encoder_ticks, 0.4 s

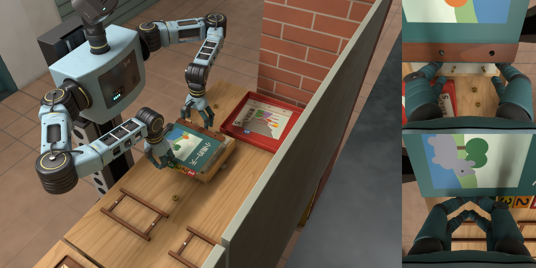R joints 94 51 -98 131 -91 80 -96, 345 -117 104, 0 8 -100, 100 -5 0, 0, tips 17 -4 130, 19 7 131, -19 5 131, -19 -6 130. L joints 88 51 -92 130 -91 83 -104, 351 120 105, -1 -9 -100, -100 4 1, 90, tips 18 53 132, 19 -53 131, -19 -53 131, -19 53 131. Torso joints 677. Base. Camera 901 -709 1048, -38 59 -71, 86 50 -5
3114,2624,935,3544,1013,2959,951,0,17,-4,130,19,7,131,-19,5,131,-19,-6,130,3055,2632,996,3527,1008,2989,866,90,18,53,132,19,-53,131,-19,-53,131,-19,53,131,677,0,0,2048

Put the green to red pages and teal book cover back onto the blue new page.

3111,2599,939,3537,1011,2950,962,0,19,6,125,19,-9,123,-19,-11,122,-19,9,123,3055,2629,997,3529,1006,2983,865,90,22,52,131,19,-54,132,-19,-53,131,-19,53,131,677,0,0,2048
